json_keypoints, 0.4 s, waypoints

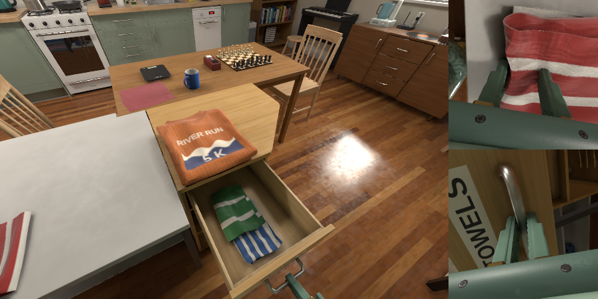R 279 -195 634, 84 42 -35, -31 -17 -94, 12. L 231 553 774, 6 4 -100, 90 43 7, 37. Base. Head 0 46. Camera 184 -1 1285, 70 0 -72, 0 -100 0
{"right": {"points": [178.9, -244.4, 677.0, 284.4, -192.0, 649.3, 274.5, -197.2, 619.7]}, "left": {"points": [223.9, 548.6, 893.7, 256.9, 565.4, 776.0, 205.3, 540.6, 772.0]}, "base": [0.0, 0.0, 0.000], "head": [0.000, 0.800]}

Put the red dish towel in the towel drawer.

{"right": {"points": [179.9, -244.7, 676.6, 284.6, -192.7, 646.7, 276.6, -197.0, 622.3]}, "left": {"points": [226.4, 549.1, 891.4, 258.6, 565.3, 774.5, 215.6, 544.7, 769.6]}, "base": [-0.3, 0.0, -0.001]}
